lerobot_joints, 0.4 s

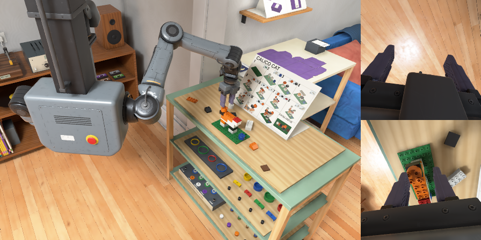R joints 127 5 103 100 67 33 -53, 354 -593 925, 0 1 -100, 57 -82 0, 44. L joints 19 -3 -8 82 0 -101 8, 534 176 602, 0 0 -100, 0 -100 0, 94. Torso joints 242. Base. Camera -851 -429 1755, 78 5 -62, 8 -100 2
{"right_j1.pos": 126.7, "right_j2.pos": 5.4, "right_j3.pos": 103.0, "right_j4.pos": 100.4, "right_j5.pos": 66.6, "right_j6.pos": 32.7, "right_j7.pos": -53.5, "right_grip.pos": 47, "left_j1.pos": 18.7, "left_j2.pos": -2.6, "left_j3.pos": -7.8, "left_j4.pos": 82.0, "left_j5.pos": 0.3, "left_j6.pos": -100.9, "left_j7.pos": 7.9, "left_grip.pos": 100, "t1.pos": 241.5, "forward.pos": 0.0, "left.pos": 0.0, "turn_left.pos": 0.0}

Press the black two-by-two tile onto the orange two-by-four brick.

{"right_j1.pos": 126.7, "right_j2.pos": 15.2, "right_j3.pos": 112.2, "right_j4.pos": 82.7, "right_j5.pos": 61.5, "right_j6.pos": 38.8, "right_j7.pos": -24.5, "right_grip.pos": 50, "left_j1.pos": 18.6, "left_j2.pos": -2.5, "left_j3.pos": -7.7, "left_j4.pos": 82.1, "left_j5.pos": 0.3, "left_j6.pos": -100.9, "left_j7.pos": 7.9, "left_grip.pos": 100, "t1.pos": 241.4, "forward.pos": 0.0, "left.pos": 0.0, "turn_left.pos": 0.0}
